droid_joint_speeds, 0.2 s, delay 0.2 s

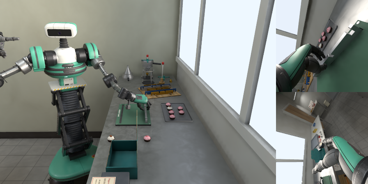R joints 26 63 36 126 78 -82 121, 426 -341 526, 68 73 -4, 66 -63 -40, 96, tips 15 -12 123, 21 106 124, 4 106 125, -13 107 122, -28 104 102. L joints 50 13 -22 54 -35 -98 54, 588 399 48, -31 44 -84, -50 -83 -25, 18, tips 15 -30 124, 24 -64 125, 6 -63 125, -10 -40 66, -21 -38 58. Torso joints 303. Base. Camera 1718 -299 660, -82 46 -35, 49 87 0

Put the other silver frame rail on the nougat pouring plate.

[0.00, 0.00, 0.00, 0.00, 0.00, 0.00, 0.00, 0.00, 0.000, 0.000, 0.000, 0.000, 0.000, 0.000, 0.000, 0.000, 0.000, 0.000, 0.000, 0.000, 0.000, 0.000, 0.000, 0.06, 0.05, 0.02, 0.24, 0.00, -0.18, -0.21, 0.80, 0.000, 0.000, 0.000, 0.000, 0.000, 0.000, 0.000, 0.000, 0.000, 0.000, 0.000, 0.000, -0.001, -0.005, 0.004, 0.000, 0.000, 0.000, 0.00]
